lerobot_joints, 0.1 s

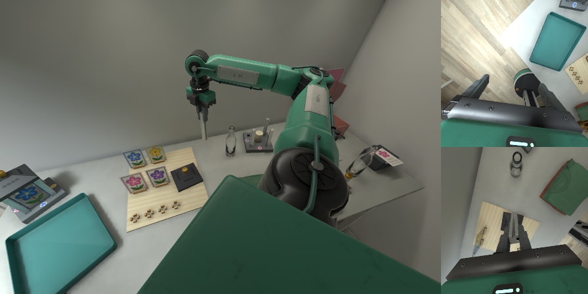R joints 96 84 -88 110 -86 98 121, 471 -506 334, -1 0 -100, -100 9 1, 18. L joints 124 56 -111 92 109 -98 34, 590 383 463, 0 0 -100, 0 -100 0, 110. Torso joints 727. Base. Head -57 44. Camera 99 -69 722, 39 -60 -70, -84 -55 0
{"right_j1.pos": 96.2, "right_j2.pos": 84.3, "right_j3.pos": -88.1, "right_j4.pos": 109.6, "right_j5.pos": -86.3, "right_j6.pos": 97.6, "right_j7.pos": 120.8, "right_grip.pos": 16, "left_j1.pos": 124.4, "left_j2.pos": 56.0, "left_j3.pos": -110.9, "left_j4.pos": 91.9, "left_j5.pos": 109.0, "left_j6.pos": -97.5, "left_j7.pos": 33.7, "left_grip.pos": 100, "t1.pos": 727.5, "forward.pos": 0.0, "left.pos": 0.0, "turn_left.pos": 0.0, "pan.pos": -56.9, "tilt.pos": 44.4}

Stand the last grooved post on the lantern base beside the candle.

{"right_j1.pos": 96.2, "right_j2.pos": 88.4, "right_j3.pos": -86.2, "right_j4.pos": 105.7, "right_j5.pos": -87.0, "right_j6.pos": 99.6, "right_j7.pos": 119.8, "right_grip.pos": 0, "left_j1.pos": 124.4, "left_j2.pos": 56.0, "left_j3.pos": -110.9, "left_j4.pos": 91.9, "left_j5.pos": 108.9, "left_j6.pos": -97.6, "left_j7.pos": 33.7, "left_grip.pos": 100, "t1.pos": 727.5, "forward.pos": 0.0, "left.pos": 0.0, "turn_left.pos": 0.0, "pan.pos": -56.9, "tilt.pos": 44.4}
